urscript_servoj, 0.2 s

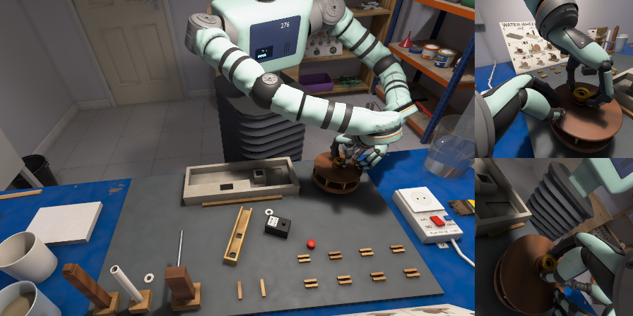R joints 82 7 -69 39 150 -128 -78, 461 25 105, 0 0 -100, -99 13 0, 31, tips 13 17 105, 18 60 105, 3 61 105. L joints 39 44 -43 95 98 -47 26, 486 74 96, -27 -62 -74, -88 47 -6, 16, tips 13 -25 105, 18 -54 106, 3 -54 105. Torso joints 253. Base. Camera 887 -469 650, -71 27 -66, 41 91 -7
servoj([1.4305, 0.1143, -1.2018, 0.6874, 2.6128, -2.2265, -1.3668]) # right
rq_move(158) # right
set_thumb([0.013, 0.017, 0.105]) # right
set_index([0.018, 0.060, 0.105]) # right
set_middle([0.003, 0.061, 0.105]) # right
servoj([0.6771, 0.7757, -0.7445, 1.6531, 1.7071, -0.8124, 0.4567]) # left
rq_move(204) # left
set_thumb([0.013, -0.025, 0.105]) # left
set_index([0.018, -0.054, 0.106]) # left
set_middle([0.003, -0.054, 0.105]) # left
set_torso([0.253])
set_base([0.000, 0.000, 0.0000])

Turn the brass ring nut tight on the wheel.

servoj([1.3797, 0.2134, -1.1747, 0.8421, 2.5444, -2.0356, -1.2338]) # right
rq_move(212) # right
set_thumb([0.014, 0.035, 0.100]) # right
set_index([0.018, 0.050, 0.102]) # right
set_middle([0.003, 0.057, 0.103]) # right
servoj([0.6776, 0.7710, -0.7497, 1.6449, 1.7058, -0.8154, 0.4564]) # left
rq_move(195) # left
set_thumb([0.013, -0.025, 0.104]) # left
set_index([0.018, -0.054, 0.105]) # left
set_middle([0.002, -0.061, 0.107]) # left
set_base([0.000, 0.000, -0.0003])
